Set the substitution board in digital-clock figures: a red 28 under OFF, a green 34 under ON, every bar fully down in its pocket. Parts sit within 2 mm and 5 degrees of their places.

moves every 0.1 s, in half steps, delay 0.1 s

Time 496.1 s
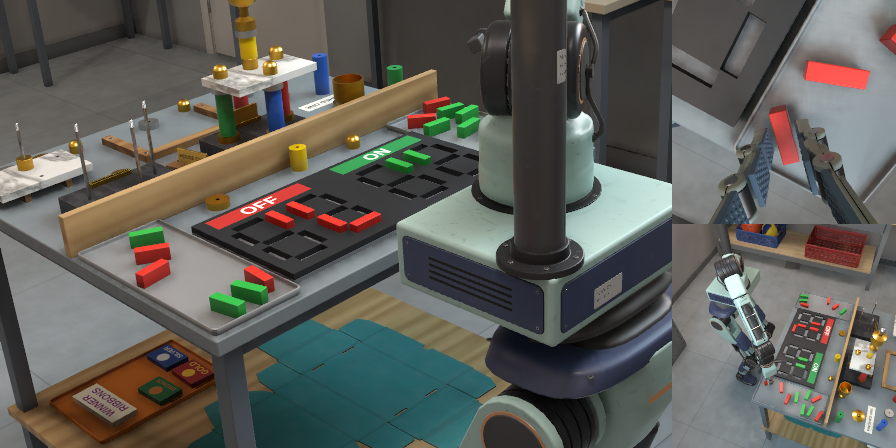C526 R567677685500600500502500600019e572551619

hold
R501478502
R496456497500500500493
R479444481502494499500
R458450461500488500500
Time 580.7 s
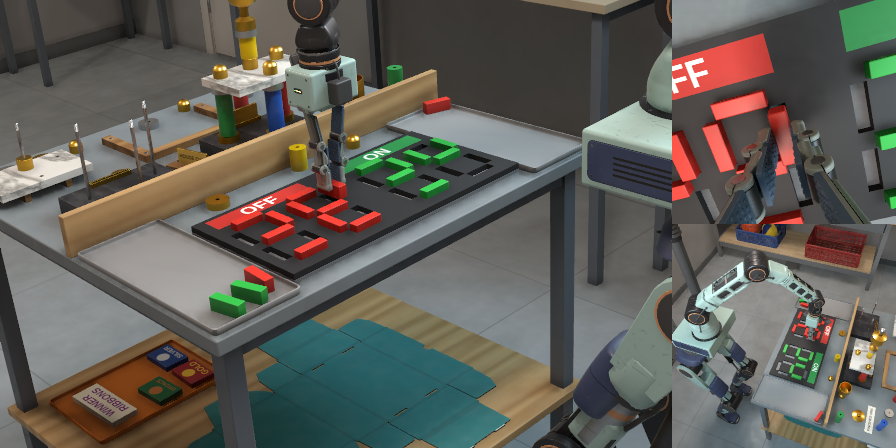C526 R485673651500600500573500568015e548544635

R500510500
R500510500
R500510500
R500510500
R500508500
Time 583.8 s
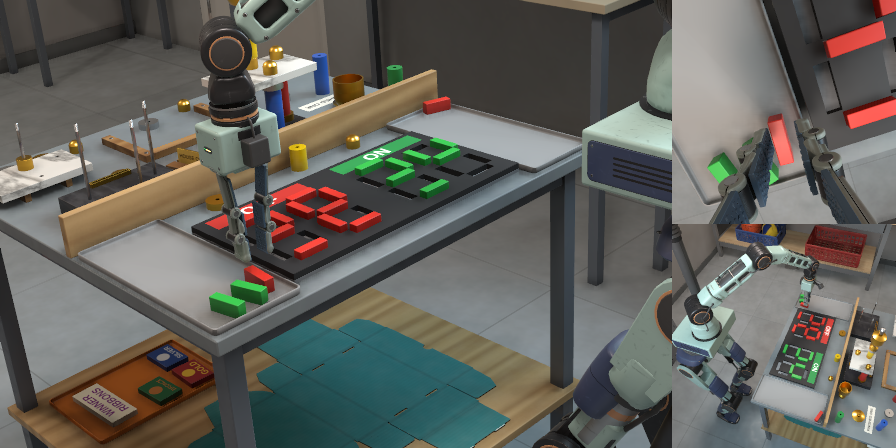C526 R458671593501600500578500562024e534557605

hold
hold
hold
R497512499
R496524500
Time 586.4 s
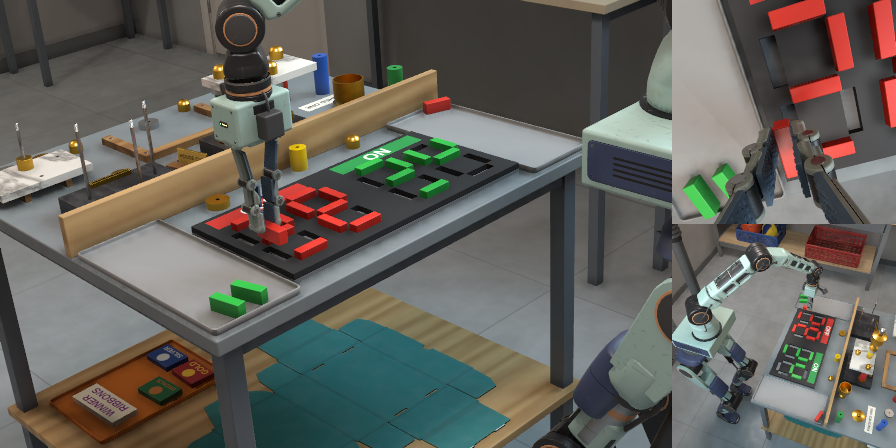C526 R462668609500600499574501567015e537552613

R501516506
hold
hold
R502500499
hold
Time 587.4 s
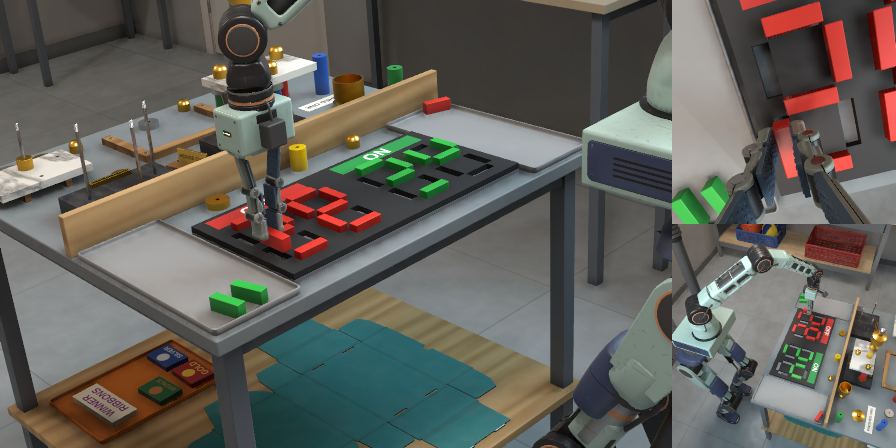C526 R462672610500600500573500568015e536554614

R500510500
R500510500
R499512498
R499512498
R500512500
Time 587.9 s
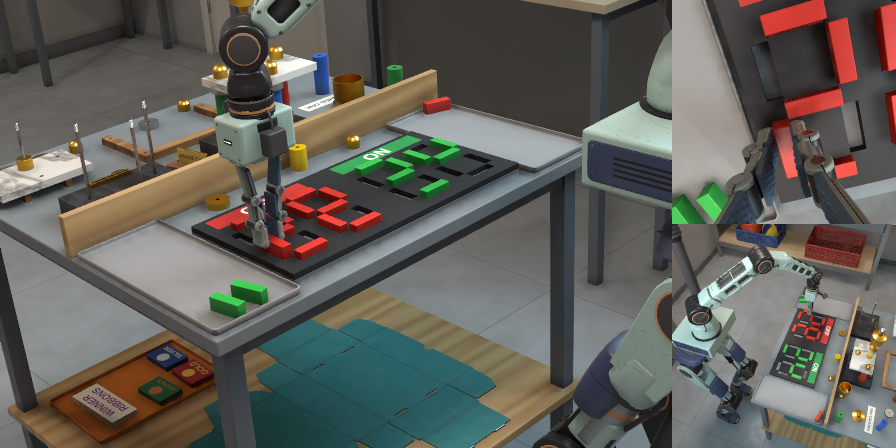C526 R462674610500600500573500568015e535555614

R501516502
R501510502
R500504500498500501515
hold
R500504500
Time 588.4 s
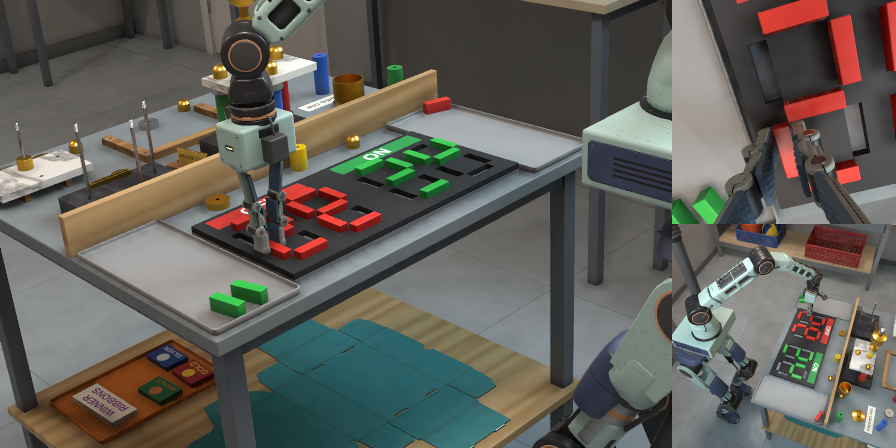C526 R462677610500600500573500568016e534557614

hold
hold
hold
R499480498
R497462495
R494458471500492500500
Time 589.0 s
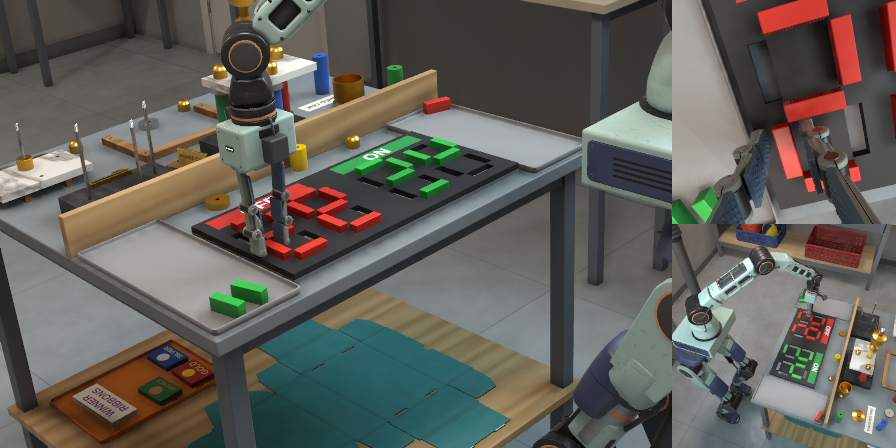C526 R462676610500600500573500568030e535556614

R490466446502484499500
R485480427502478499500
R483492414499476498500
R486502420499478498500
R486506429500482500500
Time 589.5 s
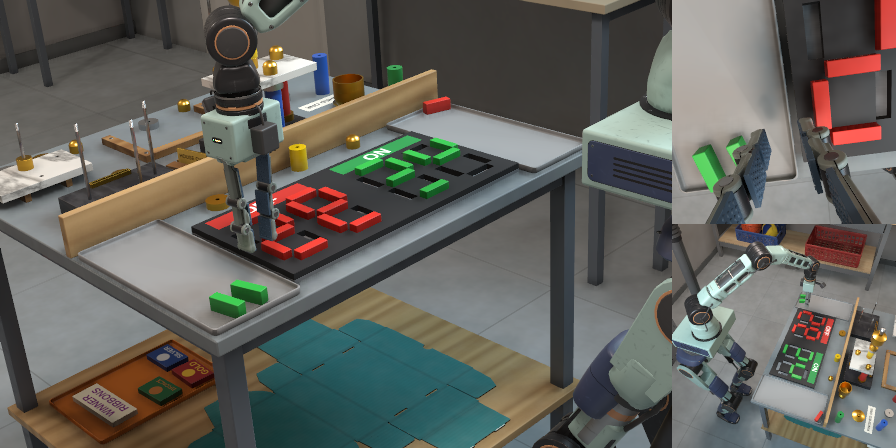C526 R460668597500600500564500577030e535555607

R490512442500486500500
R492514459500488500500
R495514478
R497510490
hold
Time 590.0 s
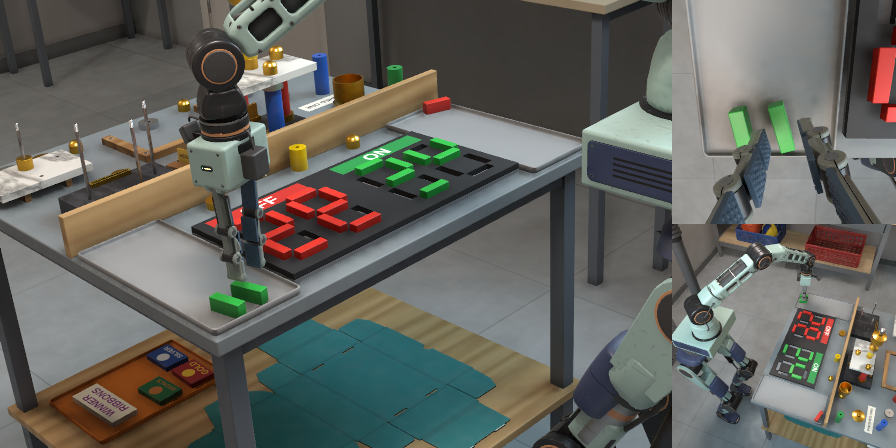C526 R457671581501600500552499585030e532561600

R500502500
hold
hold
R500512500
R502522499
R502526499500498500500
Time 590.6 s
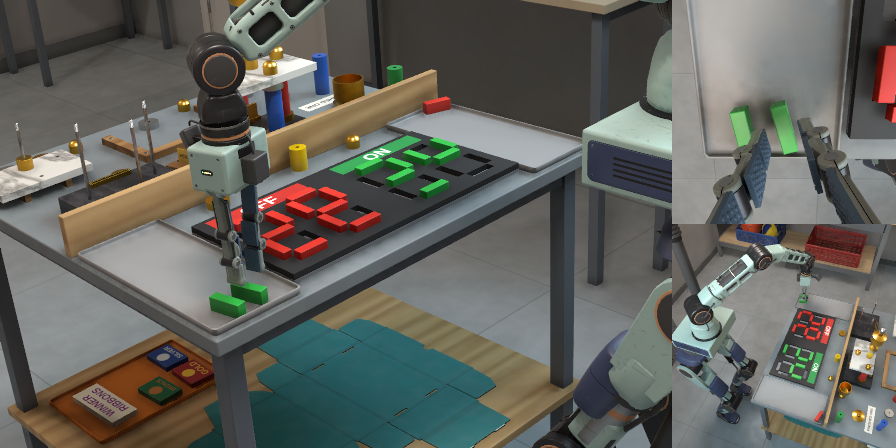C526 R457673581501600500552500585030e531562600

R500524500500498500479
R500516500
R500508500
hold
hold
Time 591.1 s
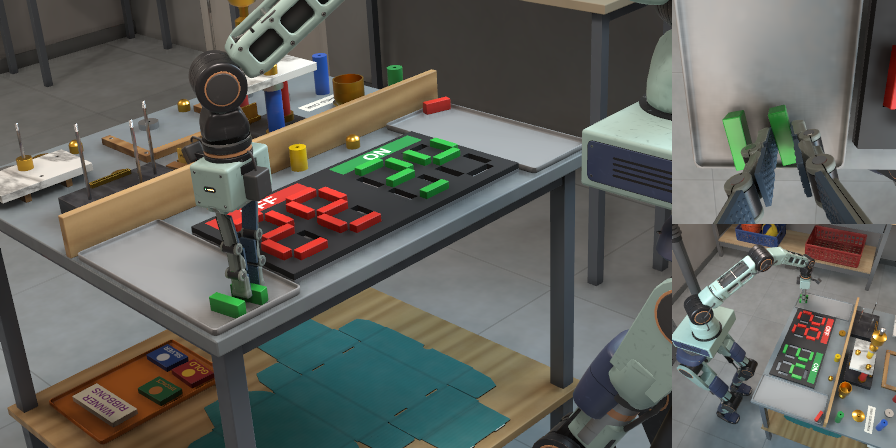C526 R457678581501600500551500586016e530565600

hold
R500500500500500500493
hold
hold
R500480500
R502458504
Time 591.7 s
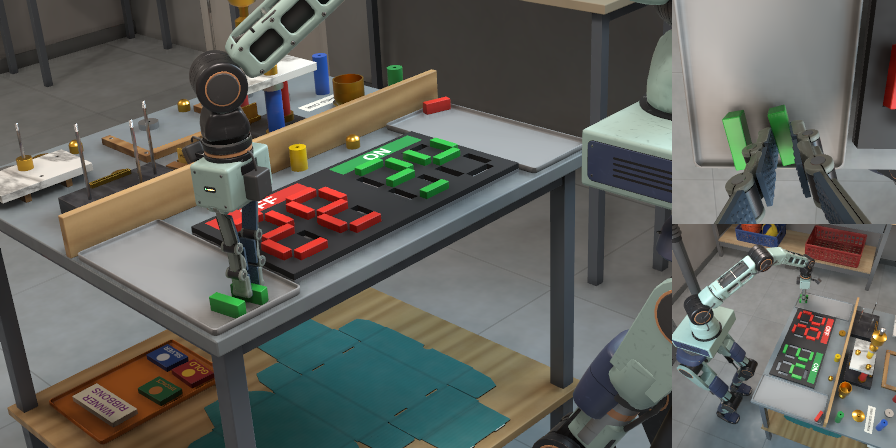C526 R457678581501600500551500586015e530565600

R516446519500502500500
R534450539500504500500
R551468559500506500500
R563486574499506498500e538442548
R568496580499506498500e537448551
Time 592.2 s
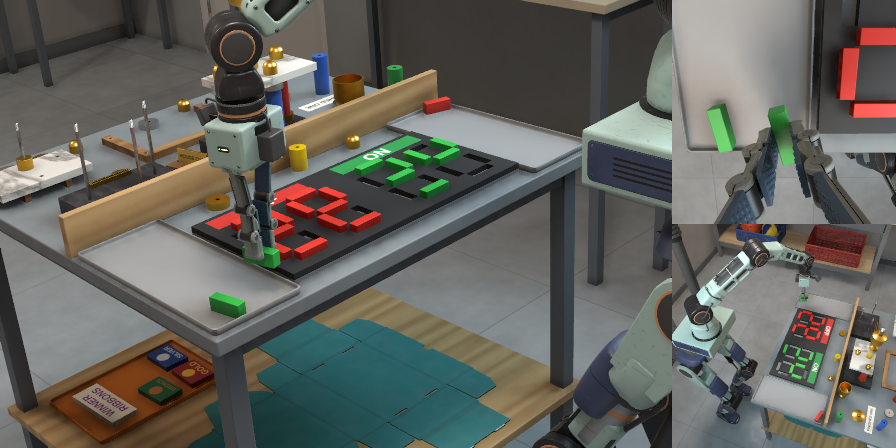C526 R464666588500600500554500584015e537551605

R567498578499506498500
R569500577502506499500
R568500580502506499500
R568500580499506498500
R568500580499508498500
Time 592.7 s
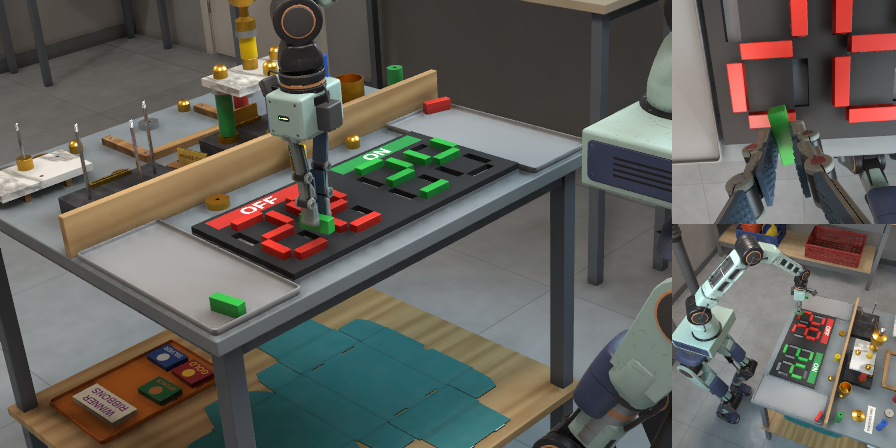C526 R482666610500600500558500581015e548538616

R567500578502508499500
R569500577502506499500
R567500578499506498500
R569500582499506498500
R568498580502506499500
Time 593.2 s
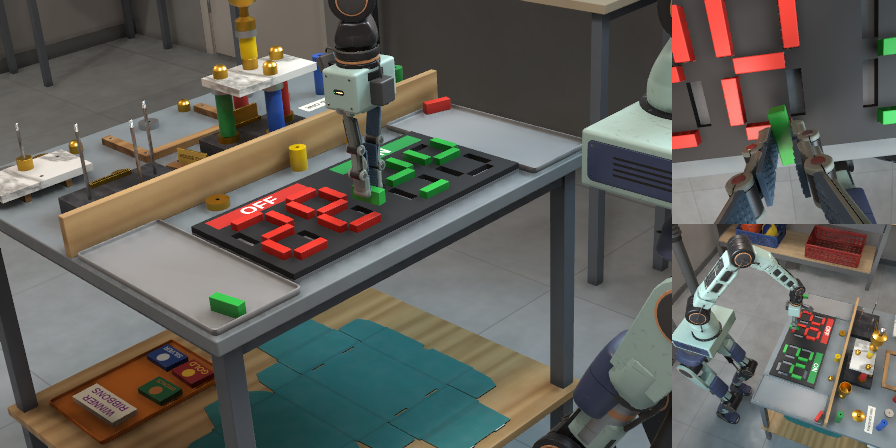C526 R501666632500600500564500577015e559531626

R569498577502506499500
R567500578502506499500
R568500580500506500500
R567500578500506500500
R570500579499506498500
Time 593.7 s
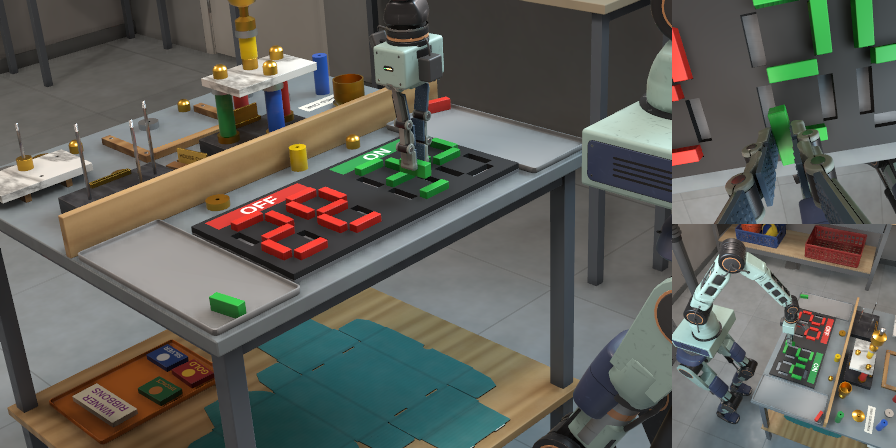C526 R520666653500600500568500573015e570526635

R567500578501506497500
R567500578502506499500
R562502572502506499500
R556506566500506500500
R541514549500504500500
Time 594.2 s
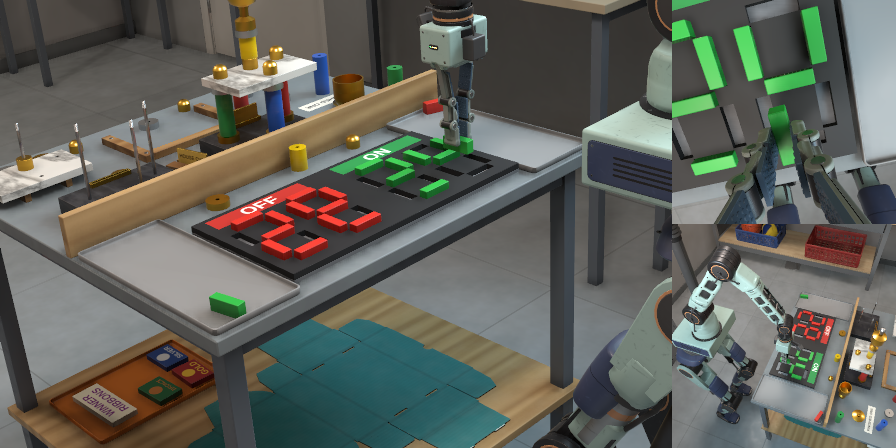C526 R539666674500600500572500570015e580525643

R528518533502502499500
R513516516
R503512505
R501508502
hold
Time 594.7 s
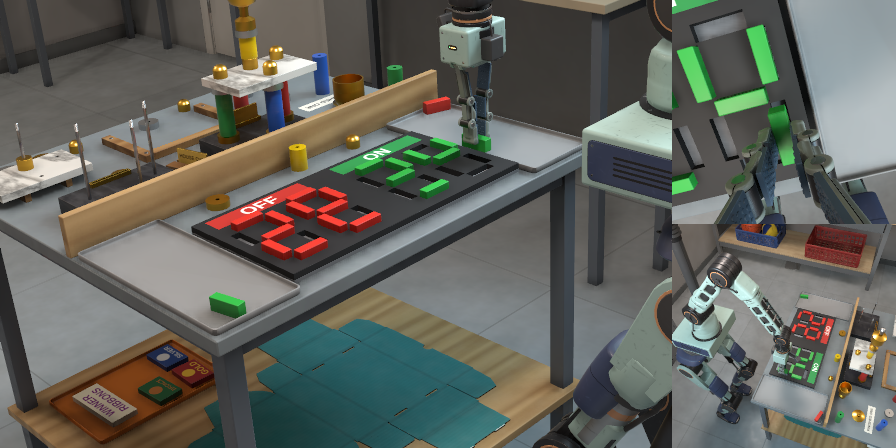C526 R545670682500600500573500568015e581527649

hold
hold
R499502498
R499506498
R500510500
R500512500
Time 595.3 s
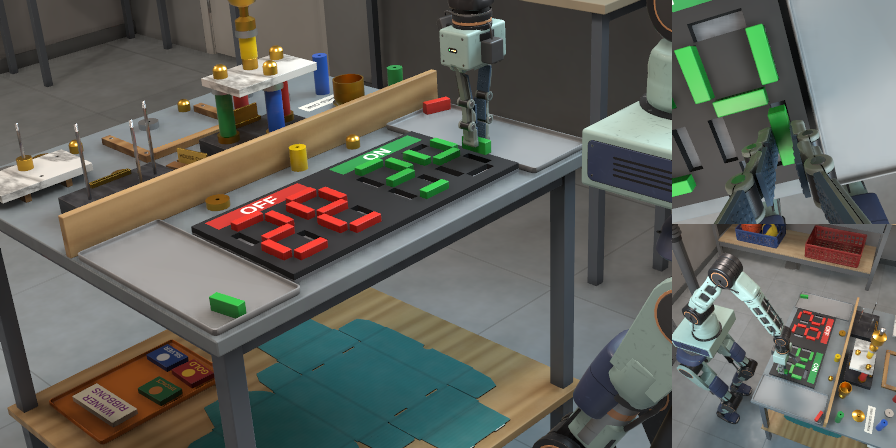C526 R545671682500600500573500568015e580528649

R500512500
R500510500
R500510500
R500510500
R500510500
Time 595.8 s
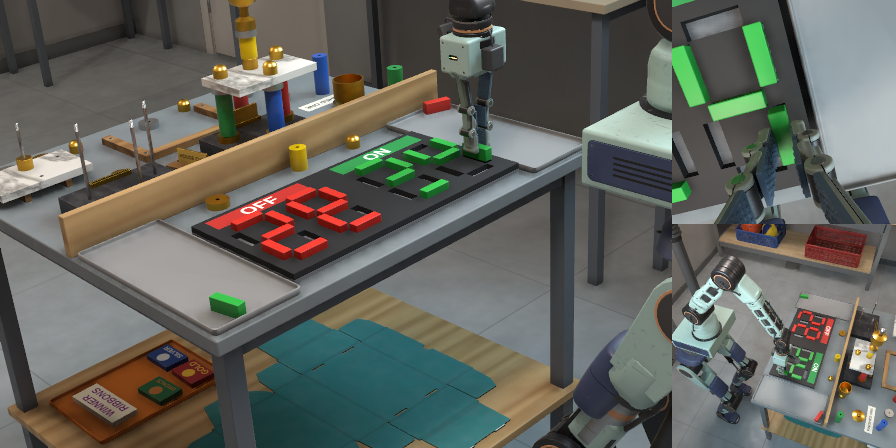C526 R545674682500600500573500568015e579530651

R500512500
R499510498
R499506498
R500504500500500500515
hold
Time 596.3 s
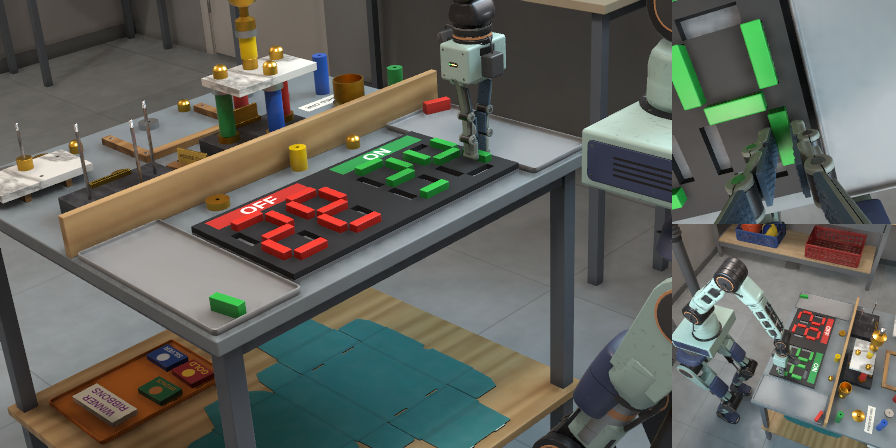C526 R545677682500600500573500568015e578531652

hold
hold
hold
hold
R500480500500498500500
R500462504500496500500
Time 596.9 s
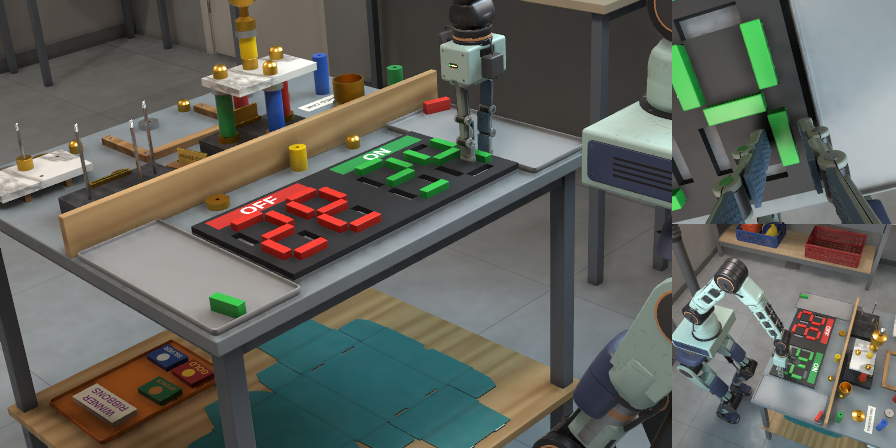C526 R545677682500600500573500568030e577531652

R498458523500486500500
R495468543500474500490
R493482560499468498500
R492494567501466497500
R492498572502464499500
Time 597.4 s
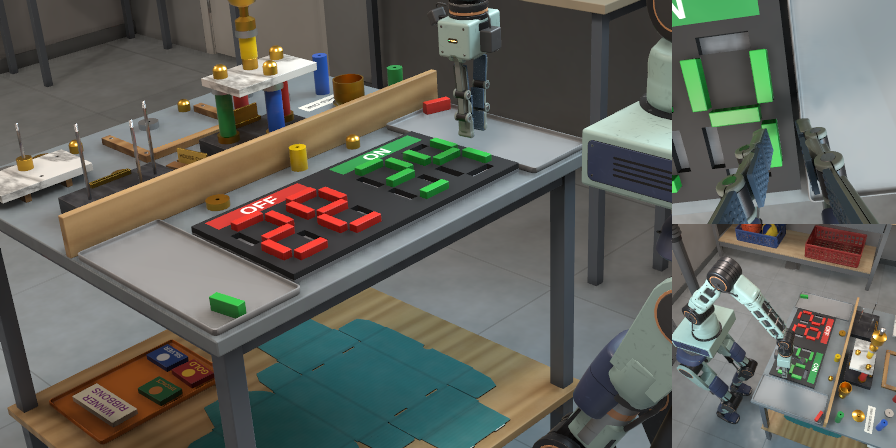C526 R544668690501600500561499580022e583529653

R492500572502464499500
R492500572502464499500
R489500571503464501500
R492500572503464501500e515532542
R492502572503464501500
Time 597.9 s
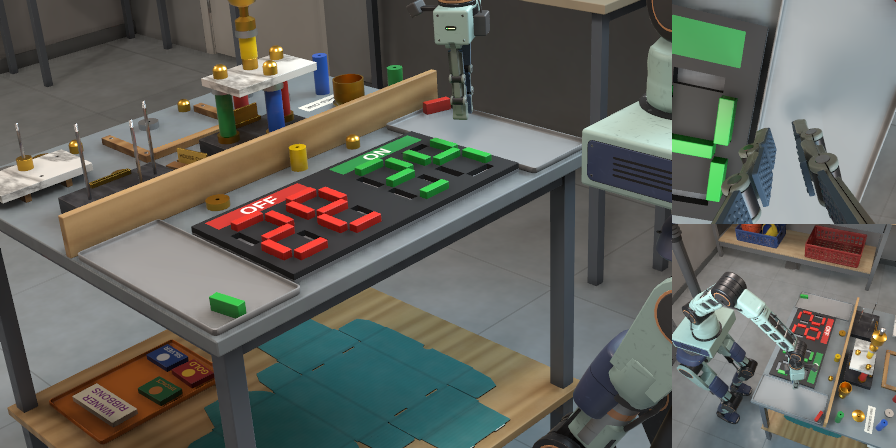C526 R542668710501600502530498595020e584537664

R492502572503464501500
R489500571503464501500
R491500570503466501500
R492500572503466501500
R490502573503464501500
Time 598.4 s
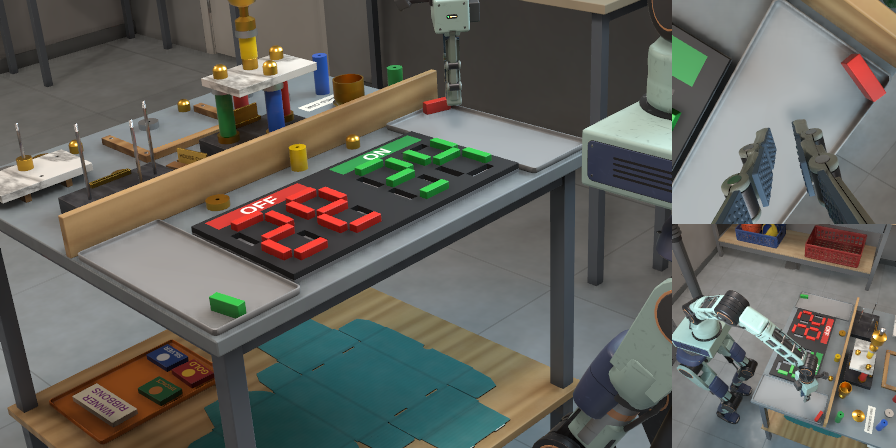C526 R540668728500600503500497600020e587547674

R491504570503464501500
R494506566503468501500
R492508558503472501500
R494510546503476501500
R496512531503482501500
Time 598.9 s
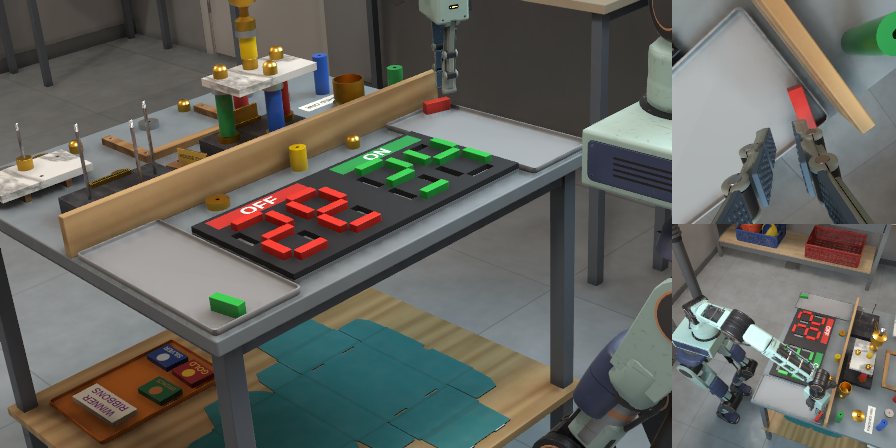C526 R538669748499600505466495594020e588561683

R497510520503490501500
R498510510
hold
R500502500500500500500
hold
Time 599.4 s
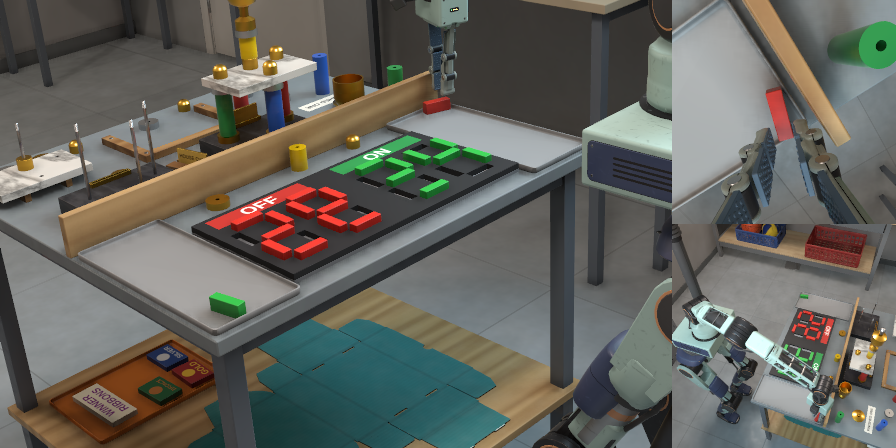C526 R537672753498600506458494590020e587566686

hold
R500512500
R499522498
R499526498
R500524500
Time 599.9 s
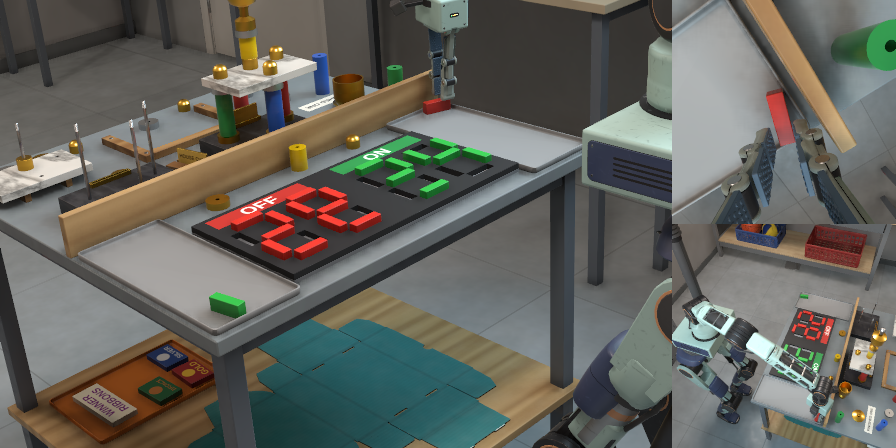C526 R537675753498600505458495590020e587567686

R501516502
R500508500
hold
R500500500500500500489
hold
hold
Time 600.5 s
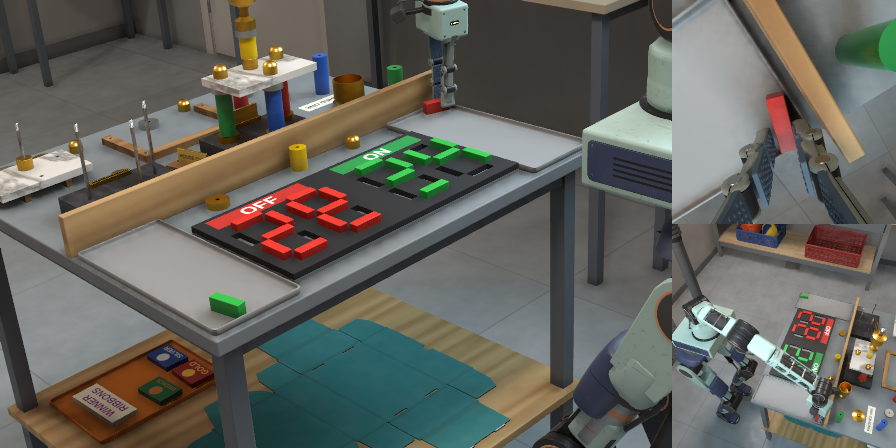C526 R537678753498600505458494590020e586569687

hold
hold
R500500500500500500493
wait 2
R500478500
R498456496500502500500
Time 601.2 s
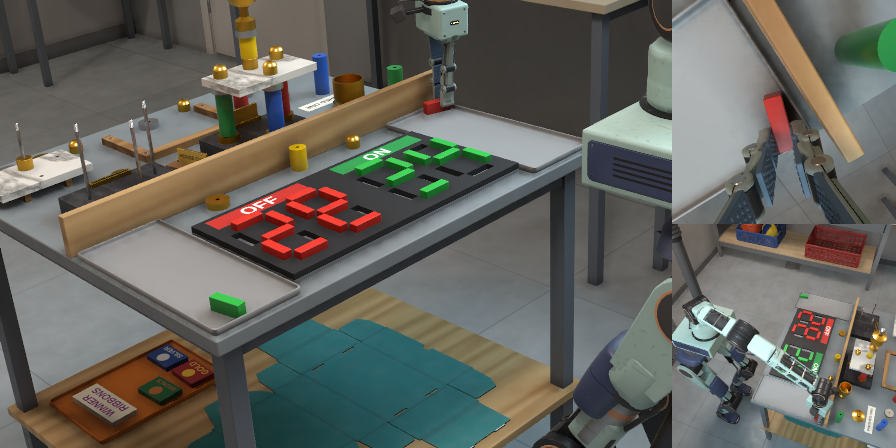C526 R537677753498600505458495590015e586569687

R492446475500510500500
R486452451499518498500
R477468424499524498500
R470486407497528499500
R469496401497532499500
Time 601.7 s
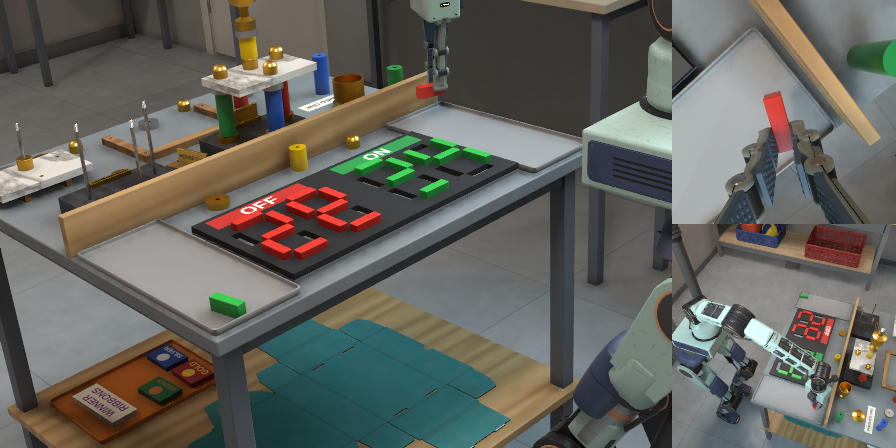C526 R534666743499600506469494595015e586556680

R469498401497532499500
R469500401497530499500
R468500397496530500500
R468500399496530500500
R469500401497530499500
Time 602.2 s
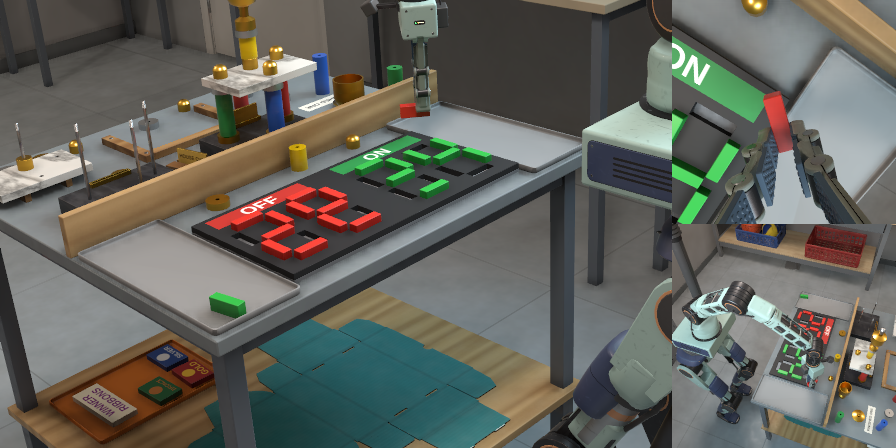C526 R524666713500600504500496600015e579544668

R468500399498530501500
R470500398498530501500
R471498400497530499500
R469500401497530499500e476484458
R468500402498532501500
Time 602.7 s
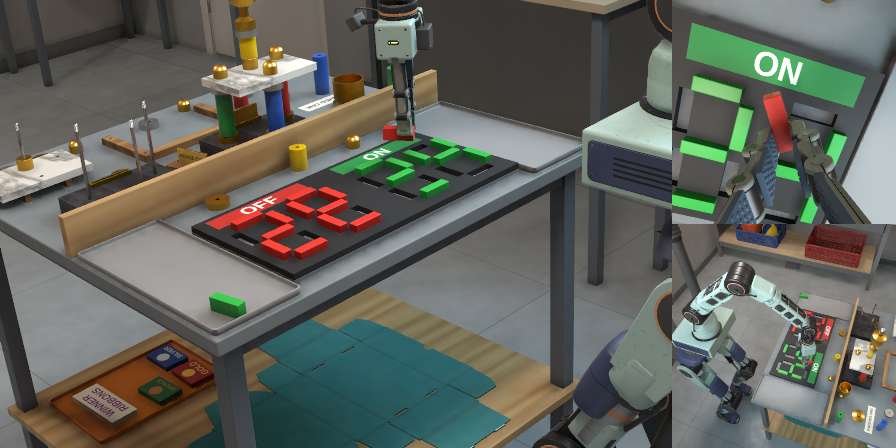C526 R516666685501600502529497596015e571536654

R468500399498532501500
R468498399498530501500
R469500401497530499500
R469500401498530501500
R469500401498530501500
